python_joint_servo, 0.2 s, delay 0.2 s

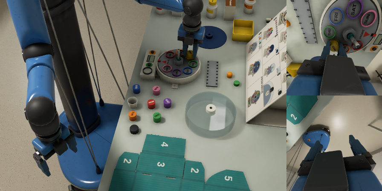R joints 34 8 102 0 -110 -34, 411 -442 144, 0 0 -100, 0 -100 0, 94. L joints 5 -8 104 0 -96 -72, 384 243 58, 0 0 -100, -92 -39 0, 28. Torso joints 833. Base. Camera 1046 -717 1113, -47 48 -75, 75 66 -5
right.servo_j([0.599, 0.148, 1.772, 0.000, -1.919, -0.598])
right.gripper.move(0.094)
left.servo_j([0.092, -0.141, 1.823, 0.002, -1.682, -1.265])
left.gripper.move(0.028)
torso.move(0.833)
base.move(0.000, 0.000, 0.000)

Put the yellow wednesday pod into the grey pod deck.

left.servo_j([0.095, -0.141, 1.819, 0.002, -1.679, -1.267])
left.gripper.move(0.041)
